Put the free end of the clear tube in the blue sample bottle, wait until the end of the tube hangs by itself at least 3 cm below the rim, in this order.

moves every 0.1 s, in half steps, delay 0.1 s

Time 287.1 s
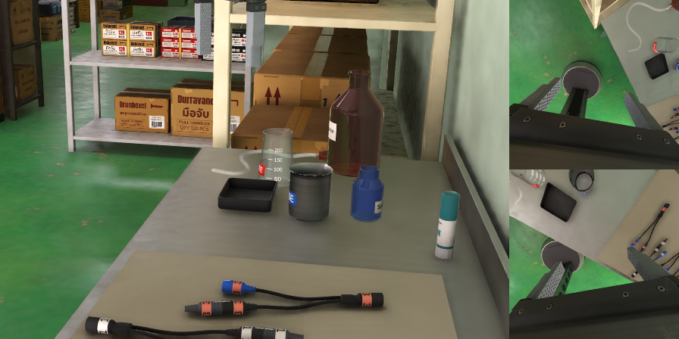C517 R496544510500600500560500420110e469453460 L450526611500600500560500420110e396436642

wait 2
R500500496
R501502492502502498500
R503504486504504498500
R504508482506504499500e486516473
R504512480508504497500e483520468
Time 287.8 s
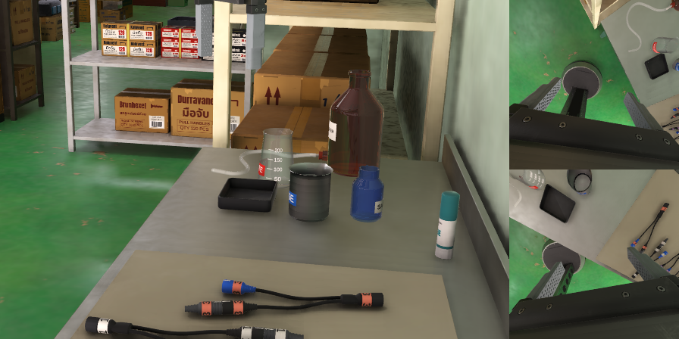C517 R497545508501600502559501419110e468455457 L450526611500600500560500420110e396436642

R504516480508504497500e481530462
R502520480510502497500e481540462
R501524484510502497500e483548462
R501530490512500497500
R498538500514500499500
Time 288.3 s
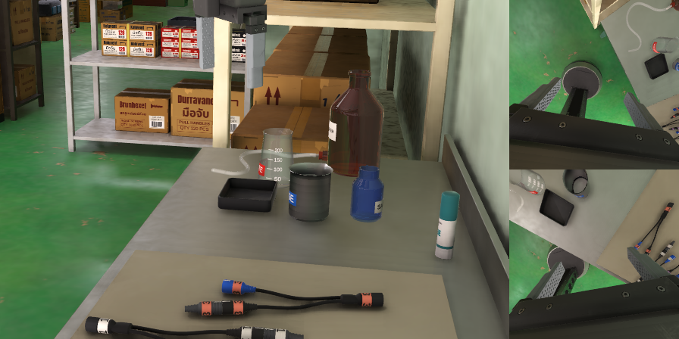C517 R497550504503599511557507418110e463463448 L450526611500600500560500420110e396436642

R497540510514496499500e494568473
R498542520514494497500e500574482
R497544534514490497500e507580491
R498544546514486497500e514576501
R497540554512484497500e521572508
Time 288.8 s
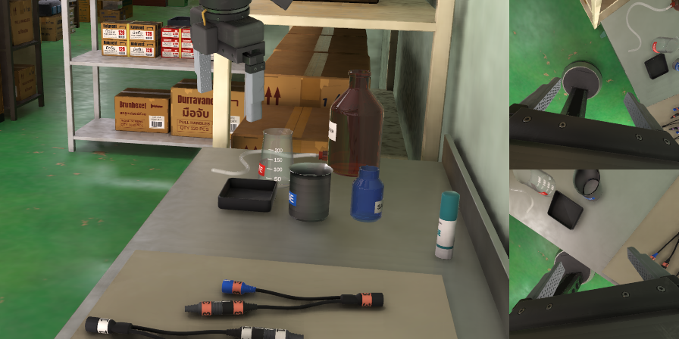C517 R497561508504597524562517423110e462481441 L450526611500600500560500420110e396436642

R499536562512482497500
R498530568510480495500
R498524570509478493500e533556531
R500516570507478493500e537538537
R502510568505476492500e537524539
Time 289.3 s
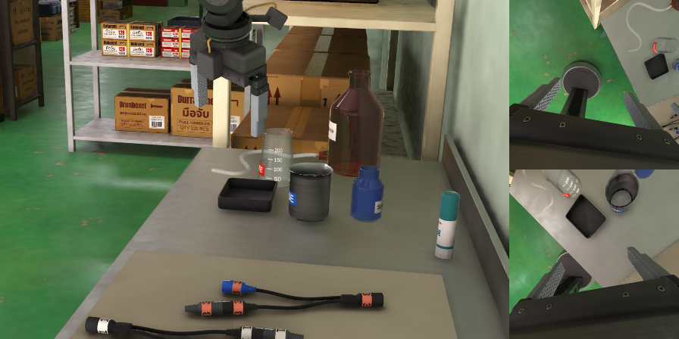C517 R497569525502594533575520437110e469498446 L450526611500600500560500420110e396436642

R503506564505478492500e535522541
R501502556503480492500e531516539
R502500550503482492500e527508534
R503498540501484490500
R501498532501488492500
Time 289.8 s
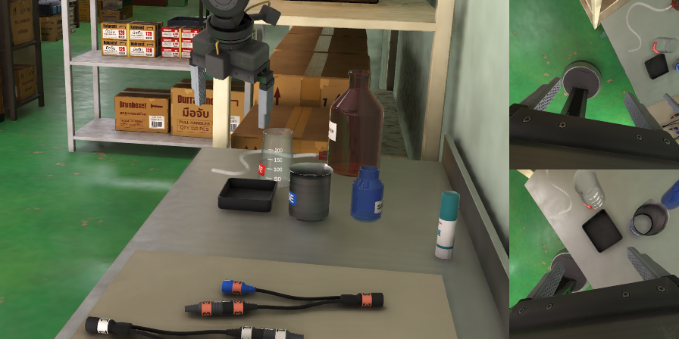C517 R497570539502593536586516452110e477503456 L450526611500600500560500420110e396436642

R500498522501492494500
R501498514500496498500e507494509
Re504496504
hold
hold
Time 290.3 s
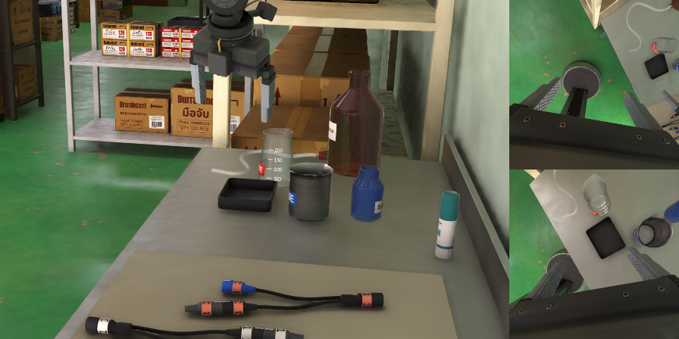C517 R498569544503593536589514457110e480503460 L450526611500600500560500420110e396436642

hold
R498502520494496499460
R498504542490492499460e537510561
R498508572484490501460e557500603
R496512590478488502460e565484632
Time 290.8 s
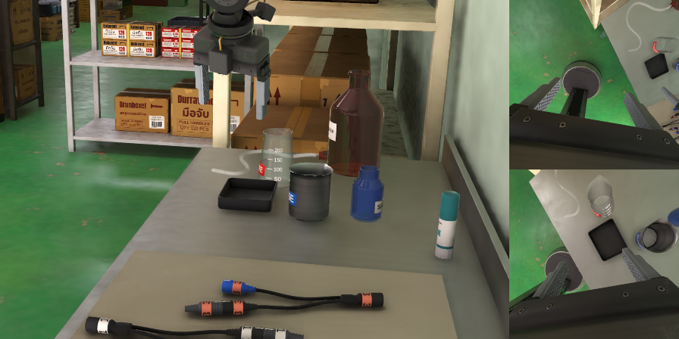C517 R497570549502595532591512459087e484505466 L450526611500600500560500420110e396436642

R495512600474486502460e561470650
R496510598474486500460e549456657
R496512596474486500500e536450664
R498516594476486500500e520448660
R502524591476486500500e504450659
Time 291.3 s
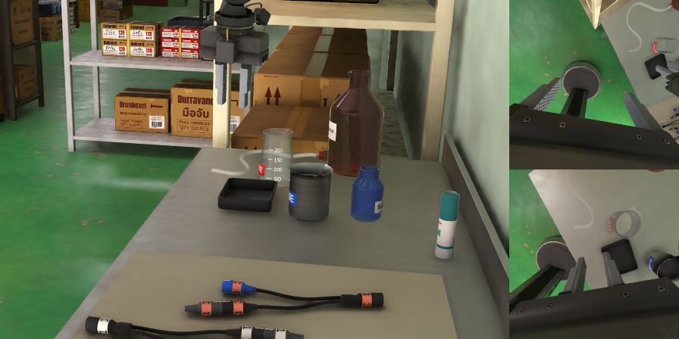C517 R497574573498599511595505469030e497497503 L450526611500600500560500420110e396436642

R507532583478488500500e489456652
R514544567480488500500e478474639
R521552554482490500500e473488622
R527562536486492499500e474516596
R528568522488492499500e477536576
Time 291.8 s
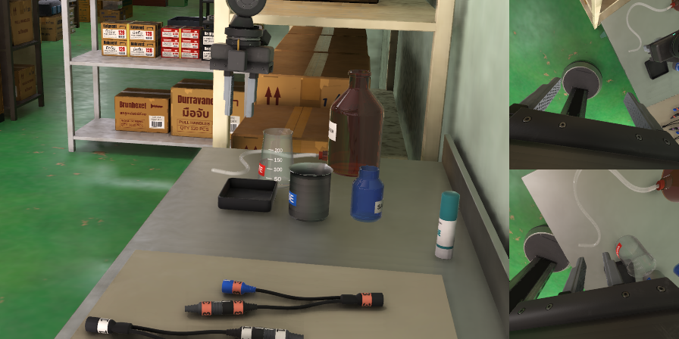C517 R500584591497600492598501478030e494489540 L450526611500600500560500420110e396436642

R523564510492494499500e481544553 Le500500502
R517546508496496500500
R510524505498498500500
R502510500
hold
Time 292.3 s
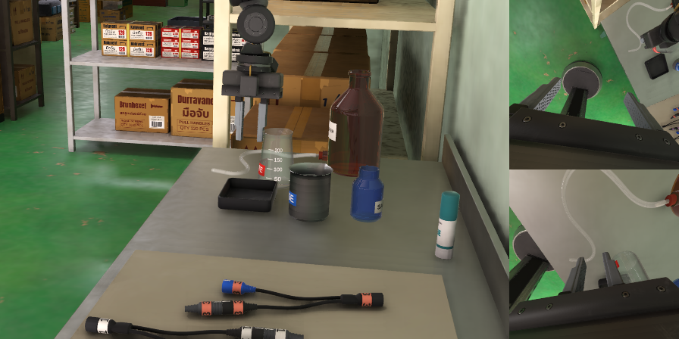C517 R505596594497599486598500482030e490496553 L450526611500600500560500420110e396436642

R498500498
hold
R500508500
R498520498
R496532496
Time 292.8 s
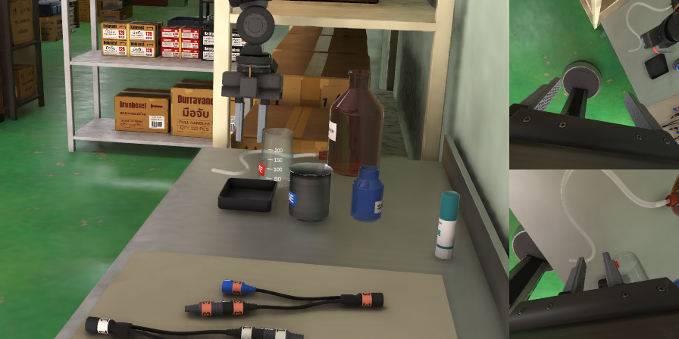C517 R505597594497599486598500482030e490497553 L450526611500600500560500420110e396436642

R497540494
R497542494
R499536494
R498530496
R498526498
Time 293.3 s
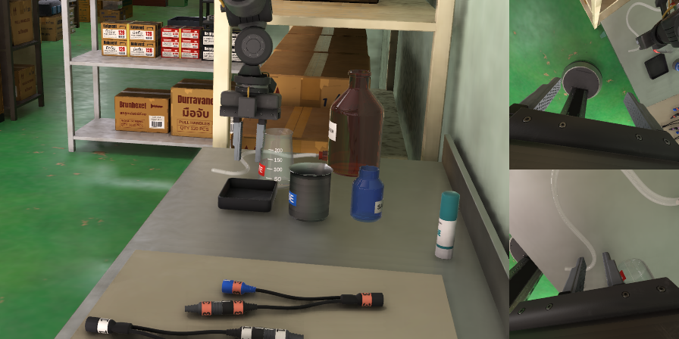C517 R504606592497599486598500482030e489503554 L450526611500600500560500420110e396436642

R498522498
R498516498
R498510500
R500504500
hold
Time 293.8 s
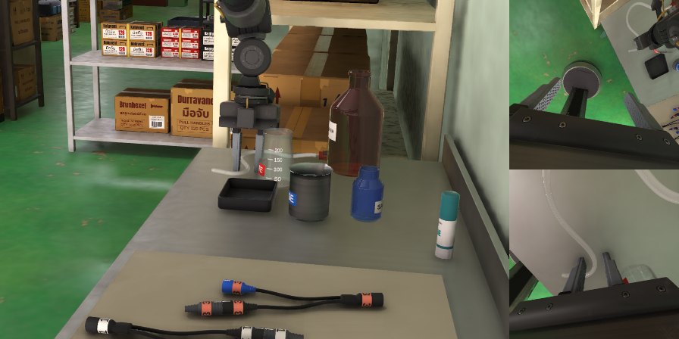C517 R504611592497599486598500482030e488507554 L450526611500600500560500420110e396436642

hold
hold
R500500500500500500477
hold
hold
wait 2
